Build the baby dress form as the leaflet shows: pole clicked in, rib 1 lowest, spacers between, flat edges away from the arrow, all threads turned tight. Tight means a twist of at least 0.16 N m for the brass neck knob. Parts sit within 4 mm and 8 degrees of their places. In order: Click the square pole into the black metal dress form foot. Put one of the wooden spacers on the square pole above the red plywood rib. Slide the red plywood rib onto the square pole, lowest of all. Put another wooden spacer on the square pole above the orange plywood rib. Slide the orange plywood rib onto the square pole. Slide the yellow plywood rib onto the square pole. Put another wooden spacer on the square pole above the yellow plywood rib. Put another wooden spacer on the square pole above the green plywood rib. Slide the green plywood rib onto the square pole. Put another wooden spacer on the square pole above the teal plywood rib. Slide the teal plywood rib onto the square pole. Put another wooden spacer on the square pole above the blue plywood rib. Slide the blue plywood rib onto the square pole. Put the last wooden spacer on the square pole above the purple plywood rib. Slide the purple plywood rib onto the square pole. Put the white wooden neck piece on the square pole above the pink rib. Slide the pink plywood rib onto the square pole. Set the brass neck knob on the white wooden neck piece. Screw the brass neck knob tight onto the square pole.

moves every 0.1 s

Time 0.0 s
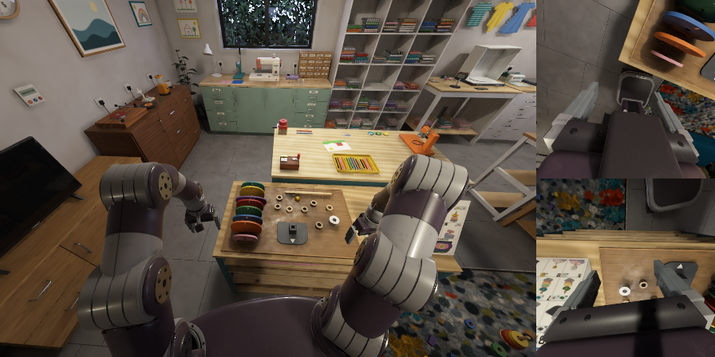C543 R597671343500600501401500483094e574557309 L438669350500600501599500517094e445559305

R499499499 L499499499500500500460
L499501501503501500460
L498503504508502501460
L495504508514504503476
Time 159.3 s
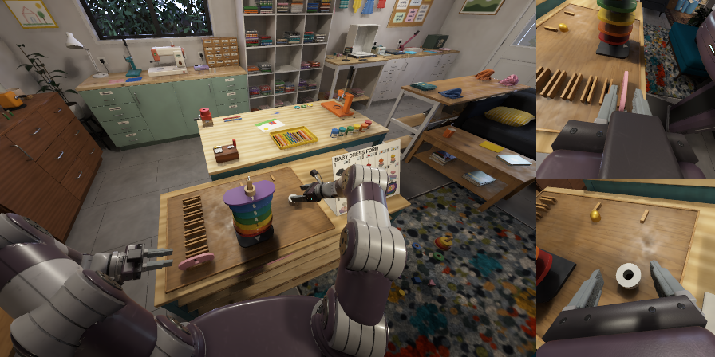C543 R538668401438564545559501580083e563579330 L420657314582545534539500408030e398569280

hold
hold
hold
hold
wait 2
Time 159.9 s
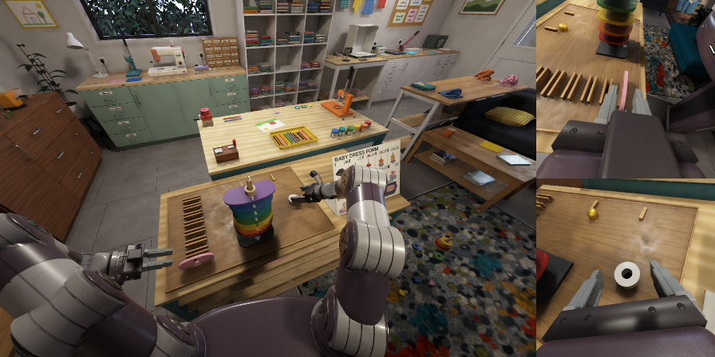C543 R538669401439564546560500580083e563580330 L420657314582545534539500408030e398569280

R496507502501500500500 L504506500
R492515505 L507513501
R491523505 L511522502
R492524505 L513527503500499500500
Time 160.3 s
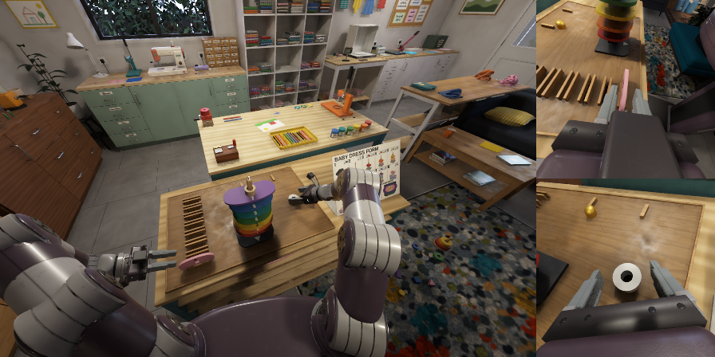C543 R535675403439564546560500580083e562585333 L422662315582545534538500408030e397573282

R494521503 L513526502
R497514501501501500500 L511522502
R500506499 L507516501500500501500
R501502499 L505510500
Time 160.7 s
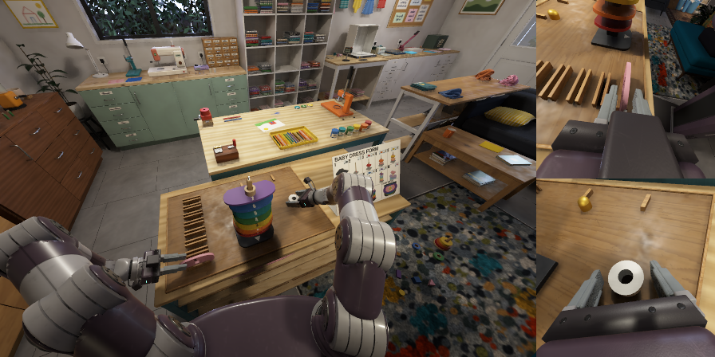C543 R534681404439564547560500580083e561590335 L427672316582545535539500408030e395580286

hold
L501501500
hold
R500499499500500500460
R500499499500500500460
R500499499500500500460
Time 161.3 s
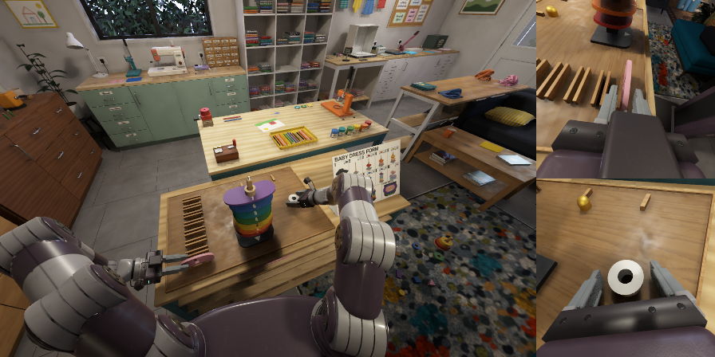C543 R534681404439564547561499580083e561590335 L427674316582545535539500408030e395581286

hold
hold
hold
R501499499500500500460
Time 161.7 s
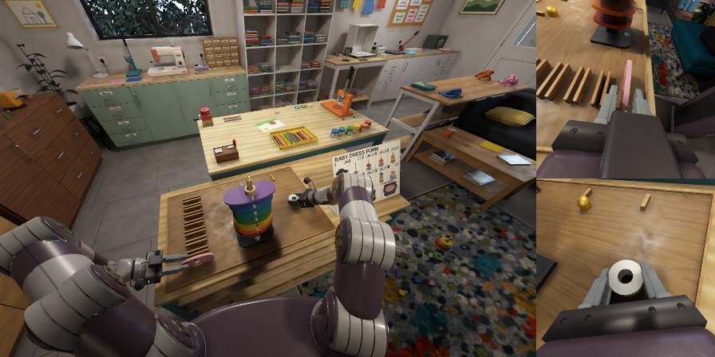C543 R534681404439564547561499580051e561590335 L427674316582545535539500408030e395581286

R501499499500500500490
R500499499500500500490 L500499499500500500470
R500499499500500500490
hold
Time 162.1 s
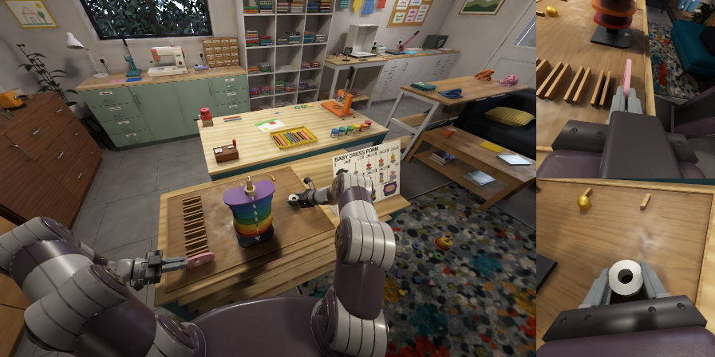C543 R534681404439564547561500580051e561590335 L427673316582545535539500408008e395581286

hold
R501497500
R501487500
R501476499 L501498499
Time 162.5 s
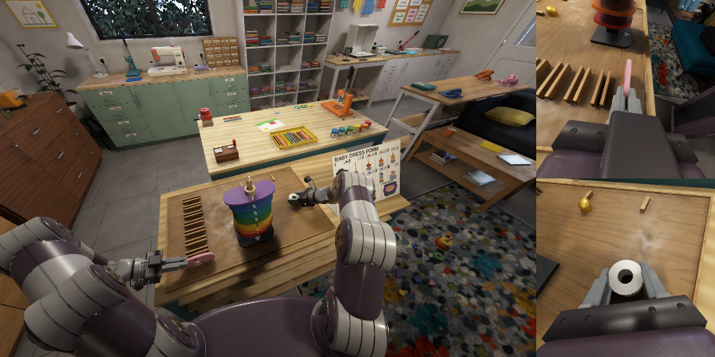C543 R534678404439564547561499579051e561589334 L427673316582545535539500408008e395581286

R503463495499501500500 L501489499
R508457488498502500500 L500477499
R517460477496504500500 L500461499
R525469466494506499500 L501452499
